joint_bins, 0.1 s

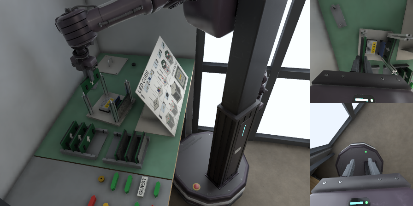R joints -2 15 -128 25 11 -15 -146, -40 -258 592, 0 0 -100, -100 0 0, 40. L joints 52 78 -73 90 -70 -8 40, 401 469 1011, 0 0 -100, -87 -50 0, 11. Torso joints 941. Base. Camera -521 695 1724, 59 -37 -72, -59 -80 -8

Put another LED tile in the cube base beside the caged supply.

128 128 128 128 128 128 128 93 126 126 127 126 131 127 127 0 128 128 128 128
